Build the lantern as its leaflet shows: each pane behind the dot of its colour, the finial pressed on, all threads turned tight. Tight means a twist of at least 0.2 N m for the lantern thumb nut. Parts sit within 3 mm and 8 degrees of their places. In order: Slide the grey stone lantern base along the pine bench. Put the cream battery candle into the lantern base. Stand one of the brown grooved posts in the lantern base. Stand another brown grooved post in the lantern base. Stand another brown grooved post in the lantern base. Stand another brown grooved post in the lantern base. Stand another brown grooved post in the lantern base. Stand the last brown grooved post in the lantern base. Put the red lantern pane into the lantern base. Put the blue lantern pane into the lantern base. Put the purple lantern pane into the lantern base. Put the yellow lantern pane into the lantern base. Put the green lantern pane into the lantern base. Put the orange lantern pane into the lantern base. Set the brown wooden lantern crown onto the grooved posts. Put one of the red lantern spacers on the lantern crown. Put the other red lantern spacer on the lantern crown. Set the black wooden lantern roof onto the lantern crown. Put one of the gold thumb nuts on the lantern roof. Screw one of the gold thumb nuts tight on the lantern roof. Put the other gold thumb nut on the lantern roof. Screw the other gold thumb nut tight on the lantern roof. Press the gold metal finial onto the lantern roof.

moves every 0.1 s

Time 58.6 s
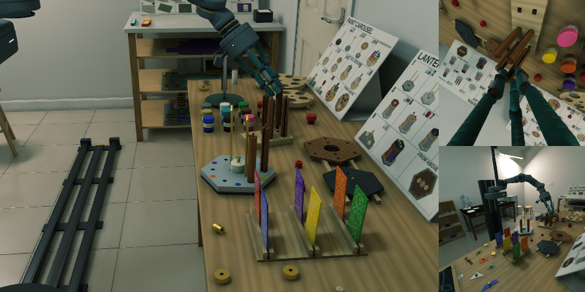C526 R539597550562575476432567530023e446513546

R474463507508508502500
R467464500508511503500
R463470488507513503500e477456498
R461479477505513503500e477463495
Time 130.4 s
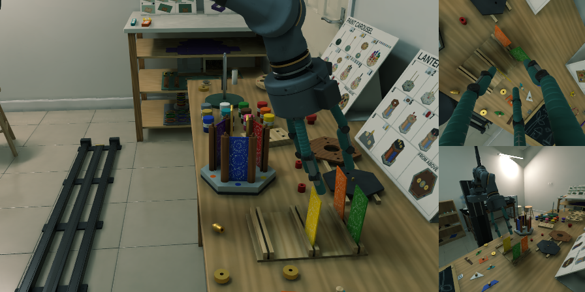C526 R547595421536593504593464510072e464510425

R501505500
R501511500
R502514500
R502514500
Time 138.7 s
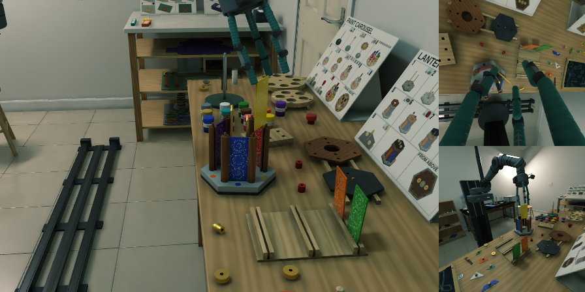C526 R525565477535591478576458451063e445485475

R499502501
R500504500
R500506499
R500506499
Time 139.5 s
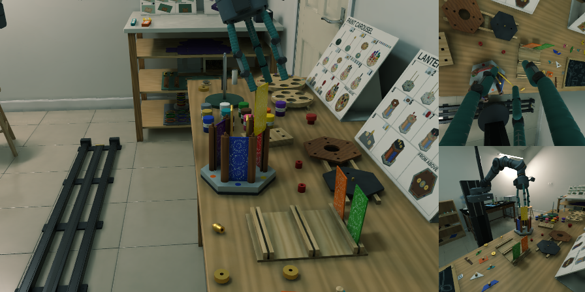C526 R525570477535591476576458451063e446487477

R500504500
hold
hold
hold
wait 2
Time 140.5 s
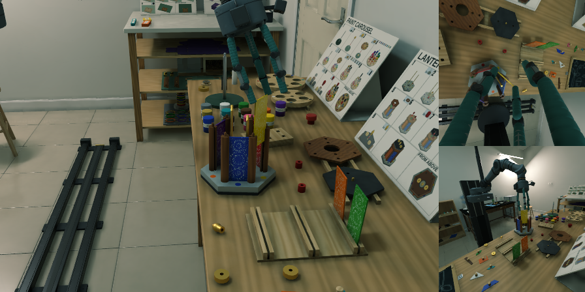C526 R525578477535591476576458450063e447490477

R500529500500499500500
R500528500
R500525500
R500520500500499499500
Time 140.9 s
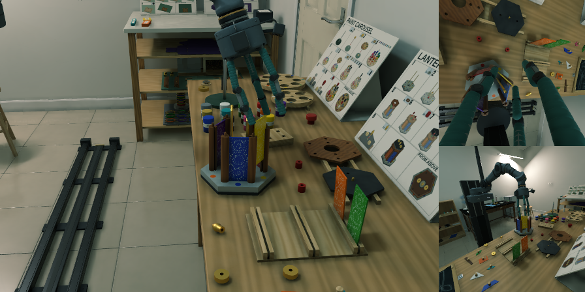C526 R526590477535591476576458451063e449496478

R500515501
R500510501
hold
R500501499
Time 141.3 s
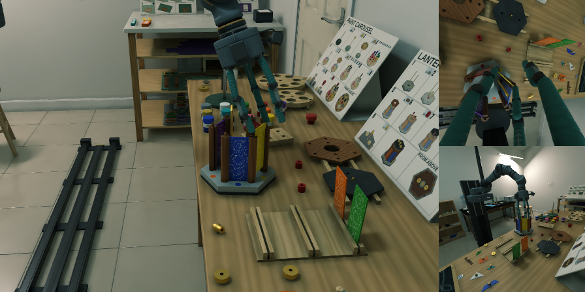C526 R526593477536590477577457452063e450498479

hold
hold
hold
hold
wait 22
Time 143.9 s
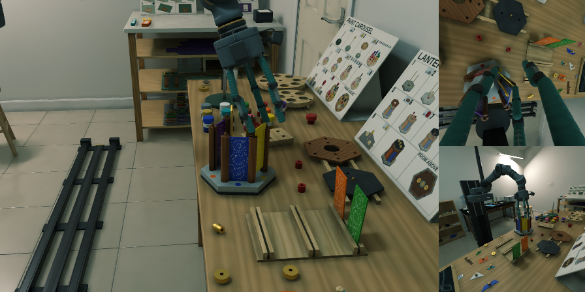C526 R526593477536590477577457452063e450498479

R500500500500500500510
R500500500500500500508
hold
hold
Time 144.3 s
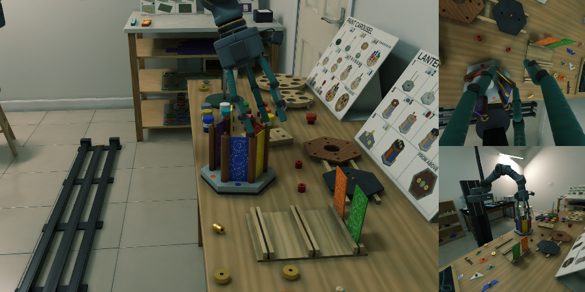C526 R526593477536590477577457452072e450498479

R500499500
R499492501
R499484500
R502478495501496498500
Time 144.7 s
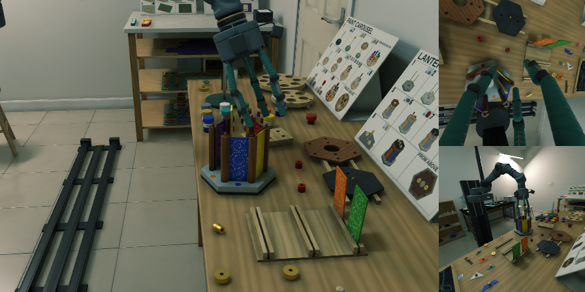C526 R525589477536590477577457453072e449496479

R508475487502493496500
R516480474502490496500
R524487463502489496500
R529495458501489495500
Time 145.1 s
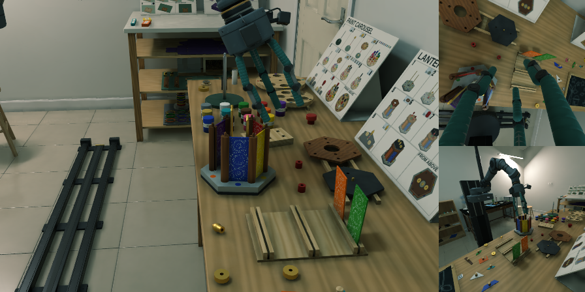C526 R533581465545588486580453463072e449488468

R530499458500489495500
R528501459500489495500
R528502458500490495500
R529505458499490494500
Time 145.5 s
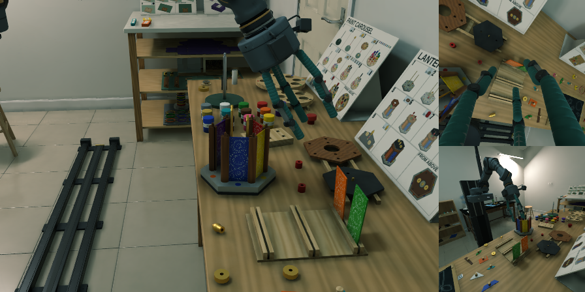C526 R546582447553584493581447476072e455490452

R530508459498489494500
R529510461498488494500
R527511463498488494500
R524512468498488493500
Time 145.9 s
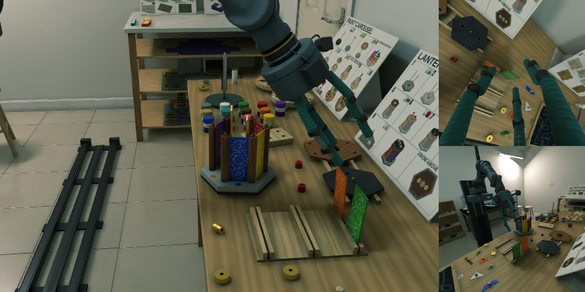C526 R558586430561580499579440493072e461498434

R521513475498488493500
R516513484498489494500
R513513491498490494500
R508512497499493496500
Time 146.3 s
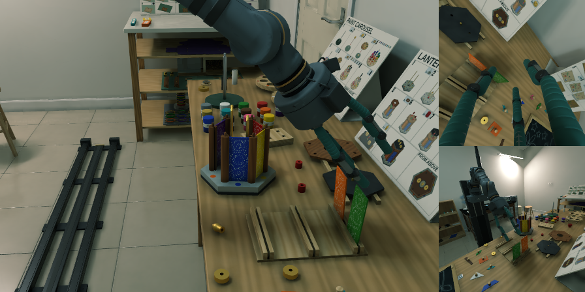C526 R565592423567574506574433507072e463509421

R504511500
hold
hold
hold
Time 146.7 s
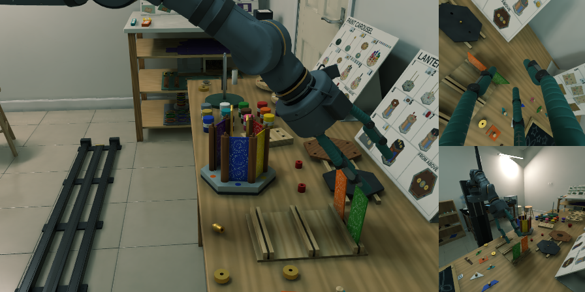C526 R566594423567574507573433508072e463513419

hold
R501506500
R503511501
R504514501
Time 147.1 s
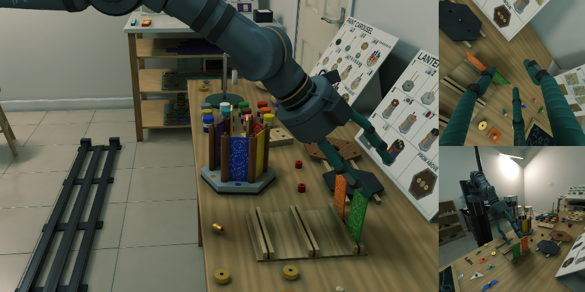C526 R566597423567574507574433507072e464516419

R504514501
R503511501
R502507500
R501504500
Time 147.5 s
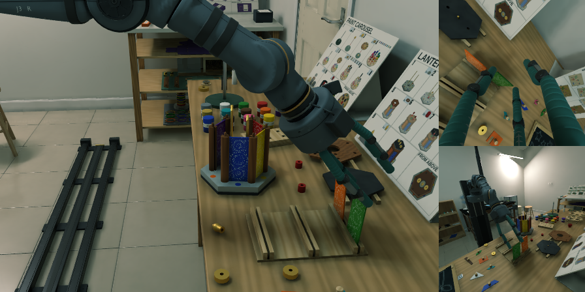C526 R568601424567574508574433507072e464521420

R500501500
hold
R500500500
hold
R500500500500500500485
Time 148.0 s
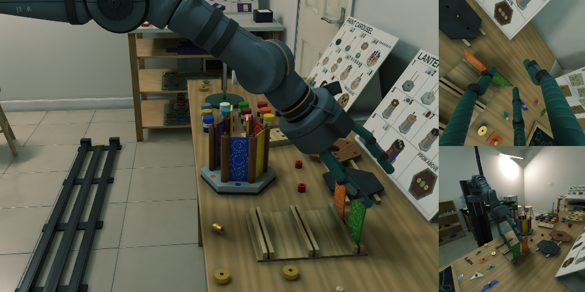C526 R568601424567574507573433507072e464522420

hold
R500499500
hold
hold
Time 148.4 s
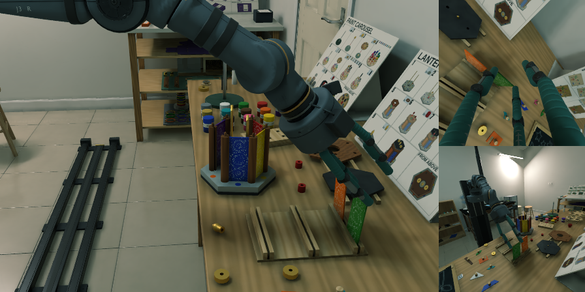C526 R568601424567574507573433507064e464522420

hold
R500498500
R500491500e498495497
R500482500500499501500
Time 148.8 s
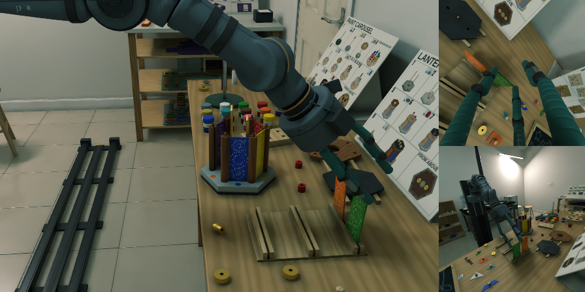C526 R568599424567574507573433507063e464521420

R496473502500498505500
R489467505500497510500
R481463513501493513500
R474462520503488513500
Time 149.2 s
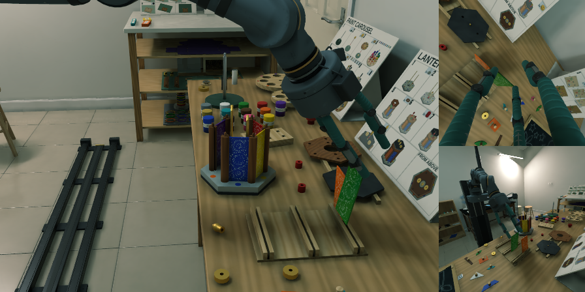C526 R563586426557581511580442512063e464512421

R470466527505485512500
R469470532507483510500
R470474538509482508500
R470475541510481506500
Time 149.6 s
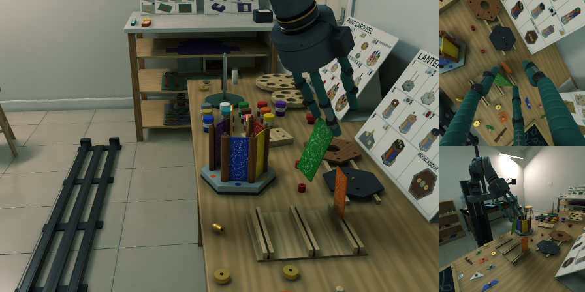C526 R551572439540586530583452527063e462505420

R469477543510481505500
R469479543510481504500
R471480544510481502500
R472481545510481501500
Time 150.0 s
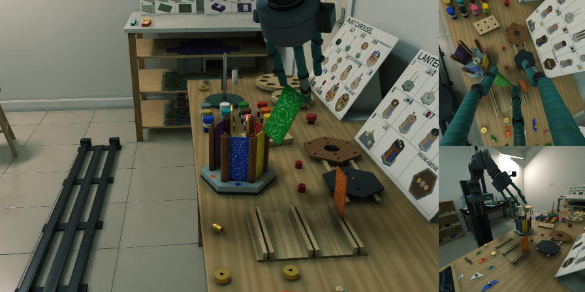C526 R538562457525582551576451543063e461501421

R472481545510481500500
R472483546510481499500
R473485546510482497500
R474488547509481495500e497499510
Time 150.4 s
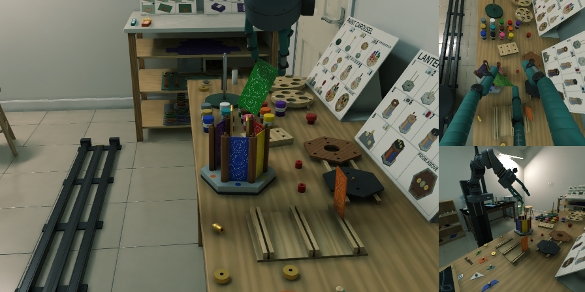C526 R526555477510574567561442554063e460498425

R475493545507480492500e496500512
R475499544505480489500e495498514
R479508537502480485500e492498512
R483516528499481482500
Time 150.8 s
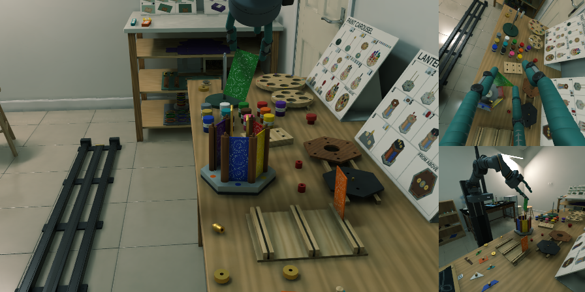C526 R517554494501568573537431563063e457497431

R487520518498484483500
R492520511497488486500
R496517505497493491500
R498512502499497496500
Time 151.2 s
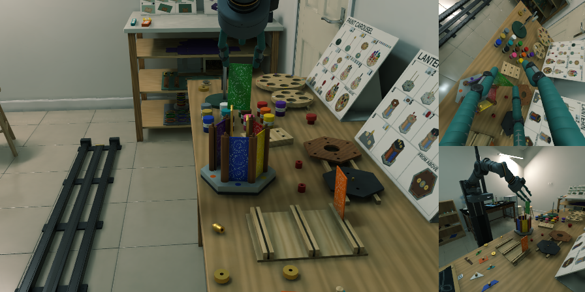C526 R512563501502570571504429570063e455498433

R500506500500499499500
hold
hold
hold
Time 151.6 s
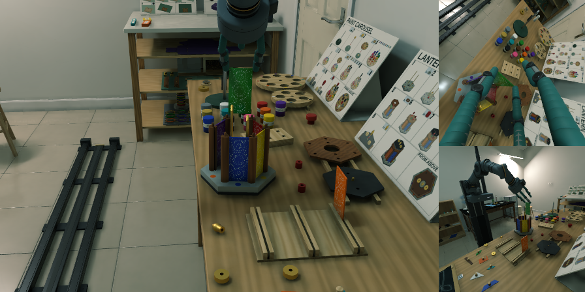C526 R512564501502570571503429570063e455499433

hold
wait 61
R500501500
R499504500
R499506500
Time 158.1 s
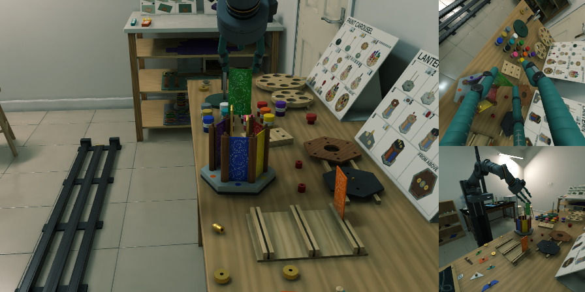C526 R512566501502570571503429570063e455499433

R500506500500501499500
R500506499
R499505500
R500505500
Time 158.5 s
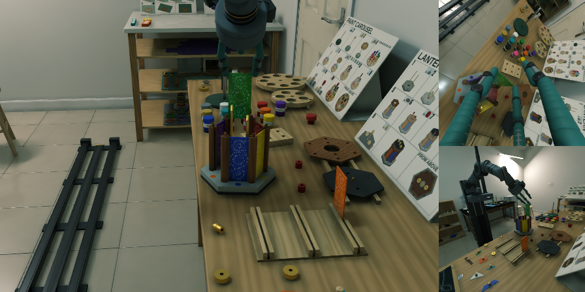C526 R511568501503570571503429570063e455499433

R501505500
R501505500
hold
hold
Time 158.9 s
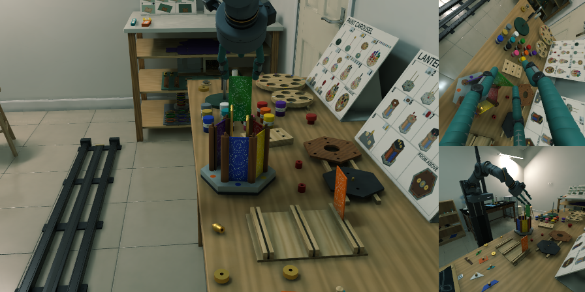C526 R512569501503570571503429570063e455501433

hold
hold
R500507500
R500515500
R500522500501500500500
